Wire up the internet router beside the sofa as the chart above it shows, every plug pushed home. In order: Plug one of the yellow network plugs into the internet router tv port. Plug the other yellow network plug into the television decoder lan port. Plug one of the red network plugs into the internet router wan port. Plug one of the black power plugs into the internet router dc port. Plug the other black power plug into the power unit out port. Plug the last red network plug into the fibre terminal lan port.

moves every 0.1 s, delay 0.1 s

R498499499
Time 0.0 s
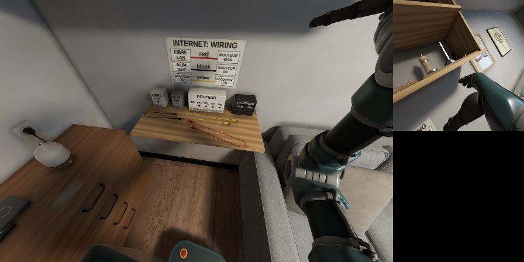C546 R576504334485518597590462521096t515488623i521606624m504606625r487607622l472604602e579586290 E517546

R504506496499500499500e512505491
R512518492496500498500e526512480
R524532487493500497500e530524470
R532542483491500496500e525533464
R537548481490500495500e521540458
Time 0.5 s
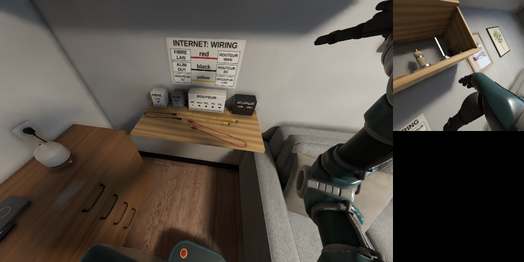C546 R583513331486525596589461523096t515488623i521606624m504606625r487607622l472604602e587590284 E517546

R539552480489501495500e519542452
R540554478489501495500
R540554476488501494500
R539553473488501494500
R537552470488501494500
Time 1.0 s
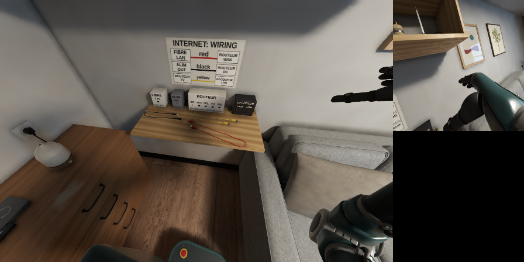C546 R603540321490544589585458530096t515488623i521606624m504606625r487607622l472604602e595610260 E517546

R535551465488501495500
R534548461488501494500
R532545456488501494500
R529543451487501494500
R525540446488501495500e482516452
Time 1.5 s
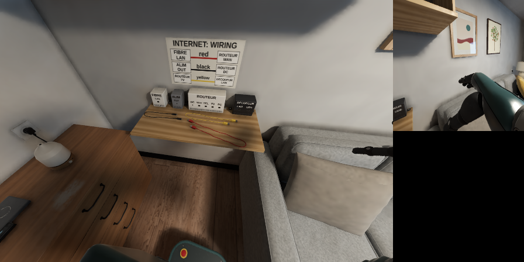C546 R620563304496560580582456537096t515488623i521606624m504606625r487607622l472604602e593625231 E517546

R522537443488501495500e479513456
R518533439488501495500e478511458
R515529436489500495500
R512525433489500495500
R509521431490501496500
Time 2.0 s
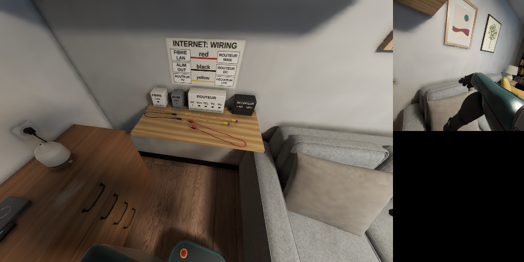C546 R632583272503576565578457546096t515488623i521606624m504606625r487607622l472604602e583631208 E517546

R505517430490501496500
R502514429491500496500e481499471
R501512429491500496500e483498473
R500511429491501497500e484496474
R499510429491501497500e482492466
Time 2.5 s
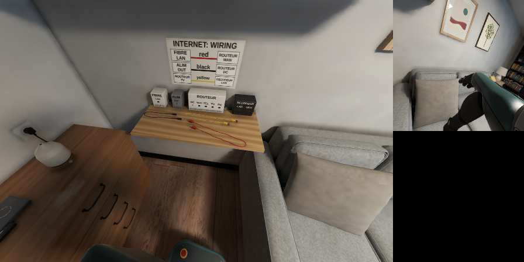C546 R635592236510585553575459552096t515488623i521606624m504606625r487607622l472604602e572632192 E517546

R499510428492500497500e477487458
R499510428492500497500
R499511428491501497500
R499510431491501496500e476482465
R500510433491500496500e477480466
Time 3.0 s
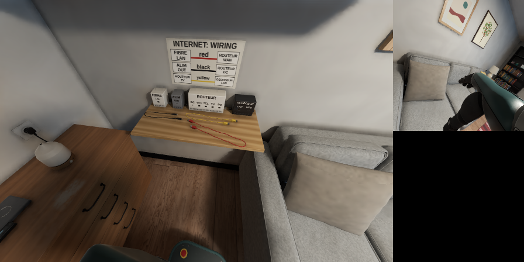C546 R635598200516590540573462557096t515488623i521606624m504606625r487607622l472604602e562627175 E517546

R499509437492500497500e484483474
R499508445494501498500e490486481
R500507455494501498500e485483478
R500505463495501498500e487483480
R499504476496500498500
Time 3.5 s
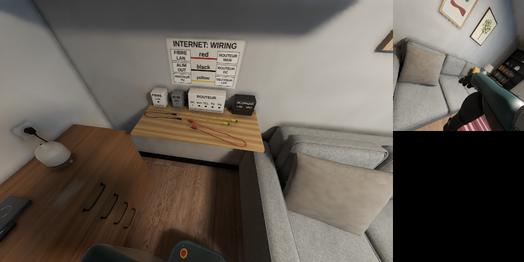C546 R636602171520593530571465561096t515488623i521606624m504606625r487607622l472604602e553618162 E517546

R499502490
R499500499499500500500
hold
hold
hold
hold
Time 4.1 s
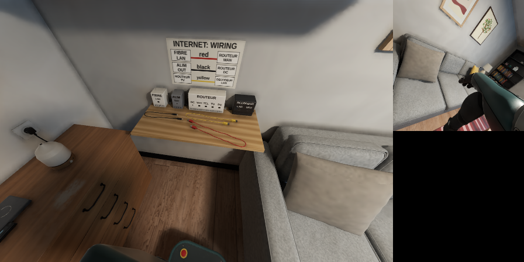C546 R636603166521594528571466562096t515488623i521606624m504606625r487607622l472604602e551615159 E517546

R499499503
hold
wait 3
Ri499500500m500491500r500498500
Ri497500500m500470494r500475500l501490505
Ri495500500m501447474r501445484l504460505
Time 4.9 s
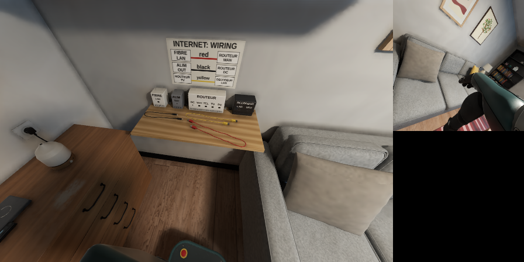C546 R636603167521594528571466562096t515488623i521606624m504601625r487605622l472604602e551615159 E517546

Ri495500500m502449453r502440459l507438484
Rm502469457r502461446l506447457
Rr502487461l503475456
Rl500497472
Rm500500498r500500496l500500493
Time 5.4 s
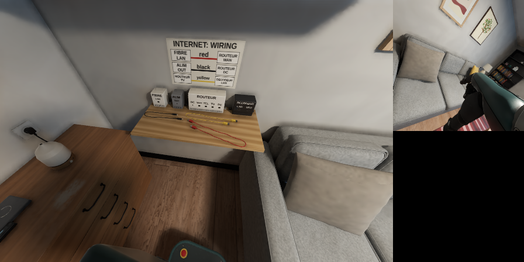C546 R636603167521594528571466562072t515488623i515605624m506544577r490540571l479538570e551615159 E517546

Rm500500499l501500498
Rr500500499l501500498
Rl501500498
hold
Rl500501499
Rl500501499
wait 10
R499497502
R499492502e501492500
R499484501e501484500
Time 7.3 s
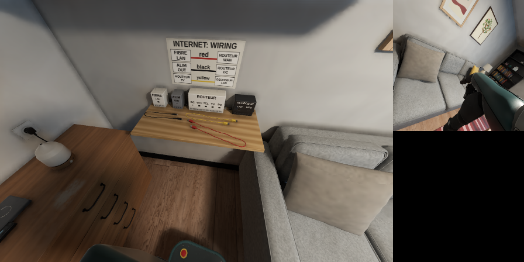C546 R636602167521594528571466562072t515488623i515605624m506543575r490540566l479539560e551615159 E517546

R499477501e501477500
R499473501e502474498
R500472502e503474498
R500474501e502475498
R499476501e502477499
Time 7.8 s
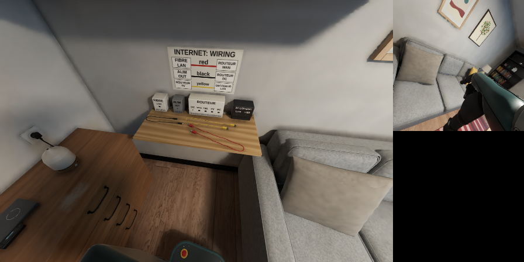C546 R636601167521594528571466562072t515488623i515605624m506543575r490540566l479539560e551616158 E517546

R499479501e501479500
R499480502e501479501
R499478502e501478500
R499478502e501478500
R499478501e502478500
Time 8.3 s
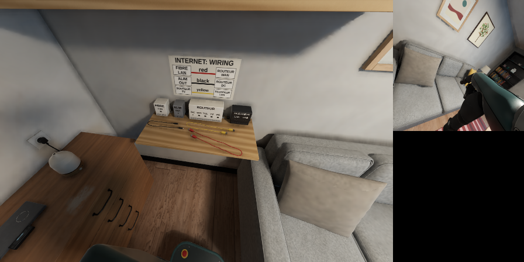C546 R636601167521594528571466562072t515488623i515605624m506543575r490540566l479539560e551616158 E517546

R499478501e501478500
R499479501e501478500
R499484502e500480502
R500491502e500488502
hold
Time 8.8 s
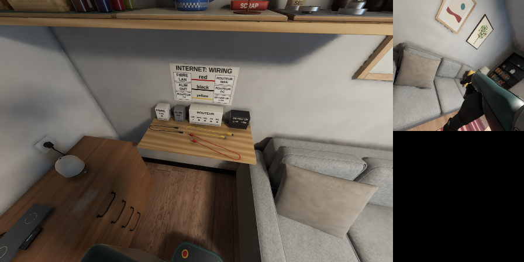C546 R636603167521594528571466562072t515488623i515605624m506543575r490540566l479539560e551616159 E517546

hold
hold
hold
hold
B500500501
B503501506
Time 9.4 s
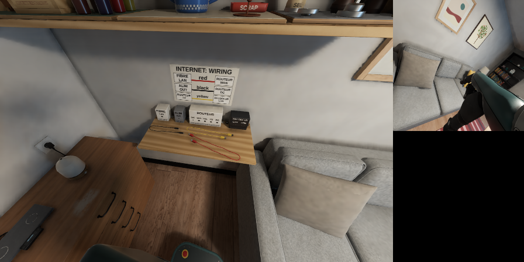C546 R636603167521594528571466562072t515488623i515605624m506543575r490540566l479539560e550615159 E517546

B507503515
B512506526
R499499504 B516509536
B521511545
B524513553
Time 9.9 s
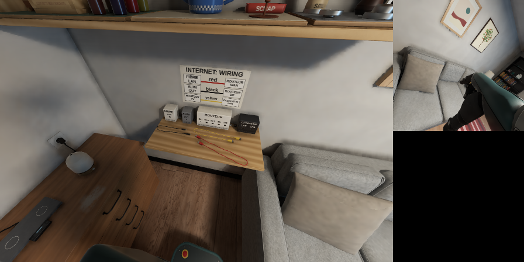C546 R636603167521594528571466562072t515488623i515605624m506543575r490540566l479539560e549615158 E517546

B527515560
B530518568
B533519574
B535521579
B537522583
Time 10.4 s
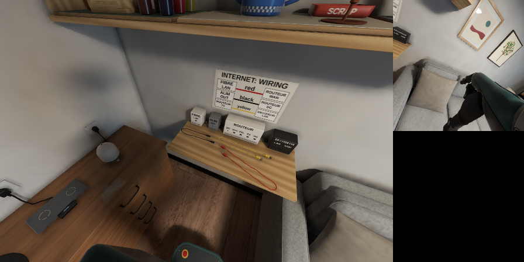C546 R636603167521594528571466562072t515488623i515605624m506543575r490540566l479539560e549615156 E517546

B538523586
B539523588
B539523588
B539522588
B538522586
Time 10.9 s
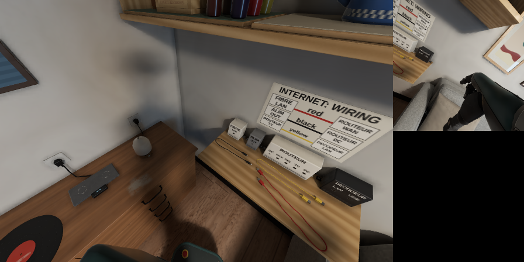C546 R636603167521594528571466562072t515488623i515605624m506543575r490540566l479539560e548615155 E517546

B536521583
B534521578
B532519573
B530517567
B527515560
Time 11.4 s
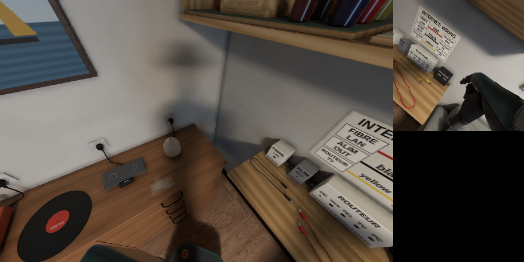C546 R636603167521594528571466562072t515488623i515605624m506543575r490540566l479539560e549615156 E517546

B523513552
B519510543
B515508534
B511505524
B507503514
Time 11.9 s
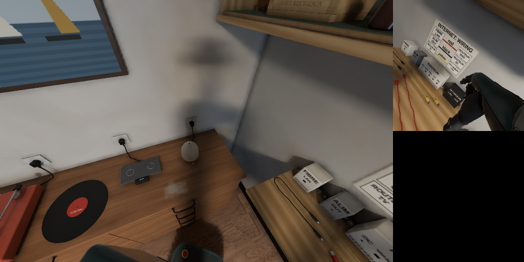C546 R636603166521594527571466562072t515488623i515605624m506543575r490540566l479539560e550615157 E517546

hold
hold
hold
hold
hold
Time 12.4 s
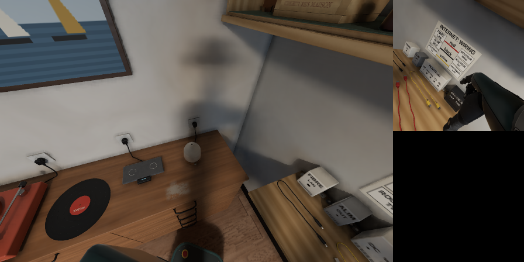C546 R636603167521594528571466562072t515488623i515605624m506543575r490540566l479539560e550615159 E517546

hold
hold
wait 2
E496500
E481500
E455501
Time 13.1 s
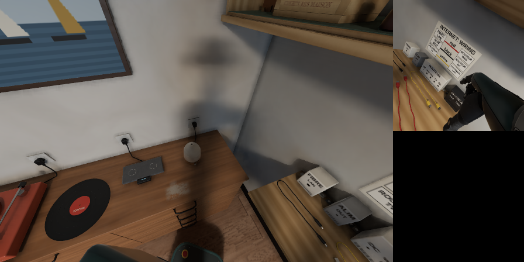C546 R636603168521594528571466562072t515488623i515605624m506543575r490540566l479539560e551615159 E517546

E422502
E391503
E363503
E344504
E331504
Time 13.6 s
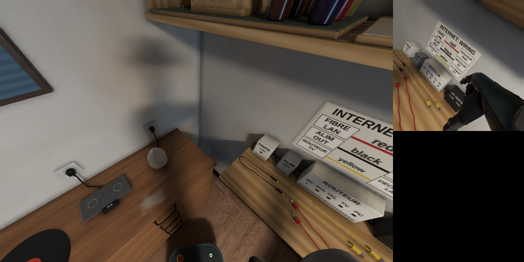C547 R650602222509594534542466584072t515488623i515605624m506543575r490540566l479539560e573615182 E495546

E328504
E334504
E348504
E371503
E400502
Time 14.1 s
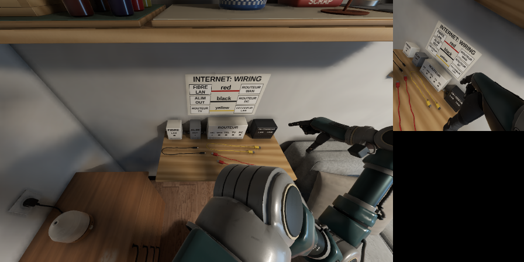C548 R598602341479594528458466584072t515488623i515605624m506543575r490540566l479539560e583615257 E442548

E434501
hold
hold
hold
hold
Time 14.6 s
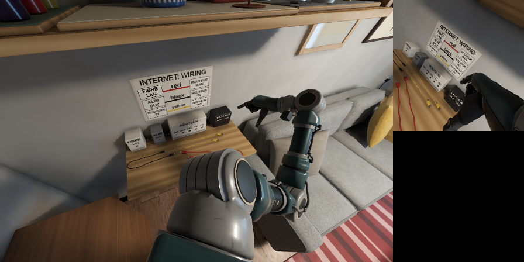C548 R561602364472594520436466569072t515488623i515605624m506543575r490540566l479539560e572614278 E425548

hold
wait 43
R489511502501503494500t500502501i500492502
R478524505502507488500t500507502i500487502
R466537509502511483500t500512501i500484501
R460544511503513479500t500513501i500488500
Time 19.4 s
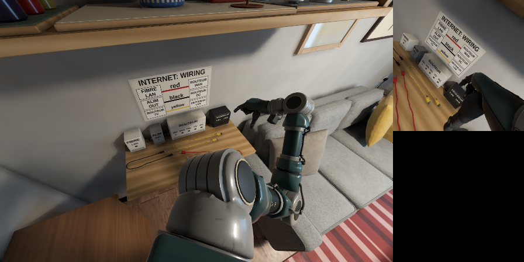C548 R556608366483596523437471572063t515491624i515595626m506543575r490540566l479539560e570617276 E425548

R457549512503514477500t500510500i500489500e468526486
R456550512504515476500i500488500e463527490
R457550512504515477500t500504499i500488500e459527494
R457550512504514477500t500508500i500489500e463522497
R458550513504514477500t500510500i500488500e466517501
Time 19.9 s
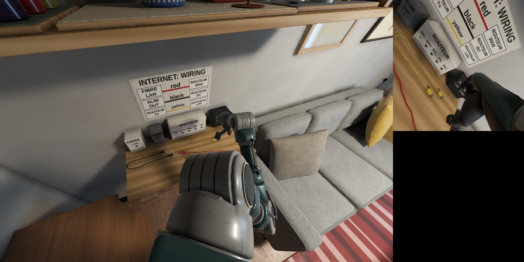C548 R539630372522594527448488585041t515504625i515578626m506543575r490540566l479539560e554629270 E425548

R459550513504514477500t500509500i500495500e459517504
R464549511503513479500t500508500i500494500
R471546509503511481500t500510500
R484539506502508485500t500511500
R496532503502505489500t500503499i500496499
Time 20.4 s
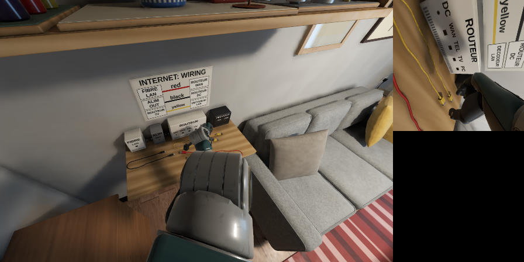C548 R522655378562575521469499595020t515520625i515566626m506543575r490540566l479539560e534638271 E425548

R503520501t500510498i501489497m500500498r500500498l500500499
Rt500504500i499500500m500500499r499500500l500499500
R501501499500500500500t501511498i501493498m500500499r500500499l500500499
Rt500500501i499506501m500500501r500500501l500500501
hold
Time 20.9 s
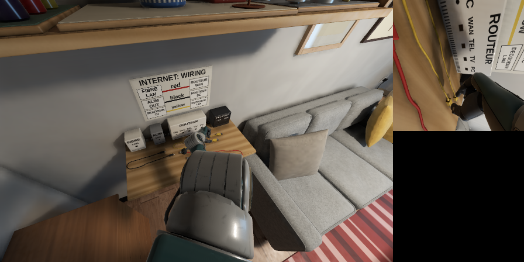C548 R523662379568571520472500596006t516531624i516560624m506543573r490540565l479539559e529639270 E425548

hold
hold
R502499499
hold
R502499500
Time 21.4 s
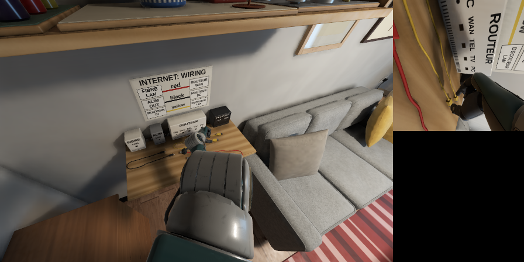C548 R523662379568571520472500596011t515528625i515565625m506543574r490540566l478539560e529639270 E425548

hold
hold
hold
R505505501500501500500t500497499i500503500
R510511504
R514515505t500498500
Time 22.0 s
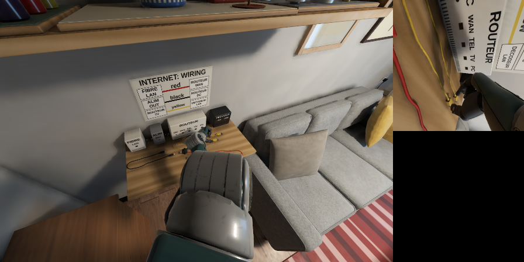C548 R524663380568571520472500596012t515527625i515565625m506543574r490540566l478539560e530639271 E425548

R513515504
R511512501
R507508500
hold
R501501500
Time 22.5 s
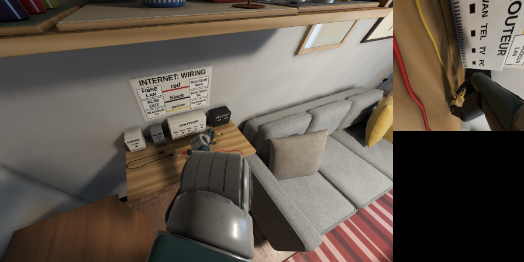C548 R529669382568571519473500596015t515525625i515568625m506543574r490540566l478539560e532639271 E425548

R500500499
hold
hold
Ri500501501
hold
R499500499
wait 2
Rt500506500i500494500
R499501499
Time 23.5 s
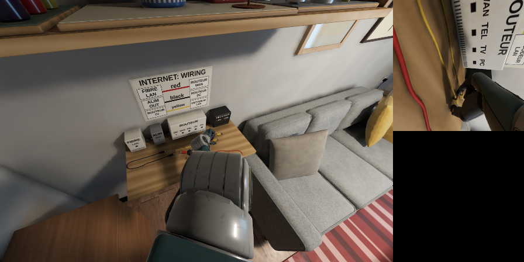C548 R530669382568571519473500596015t515525625i515568626m506543574r490540566l478539560e532639271 E425548

Rt500506500i500493500
Rt500505500i501492500
Rt500505500i501491499
Rt500505500i501490499
Rt500502500
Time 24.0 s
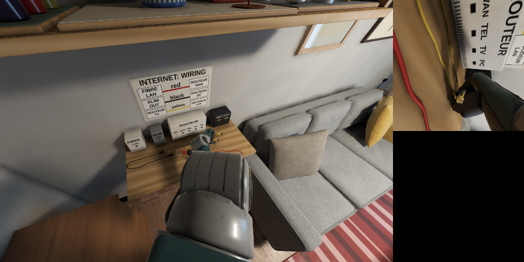C548 R529669382568571520472500596004t515534625i515561627m506543574r490540566l478539560e532639271 E425548

R501502498t501511496i502485495m500500499r500500499l500500499
Rt503522491i505475489m500500497r500500497l501500497
Rt503529487i506469485
Rm500500497r500500497
Rt503528488i506469485m500500497r500500497l501500497
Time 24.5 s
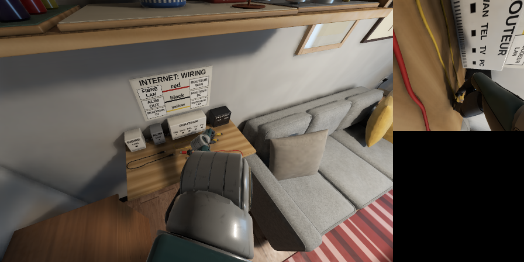C548 R529669382568571520472499596001t515535624i516559626m506544572r490540563l479539557e532639271 E425548

Rm500500497
Rm500500497r500500497
Rm500500497r500500497l500500498
hold
Rm500500497r500501498l500500498
hold
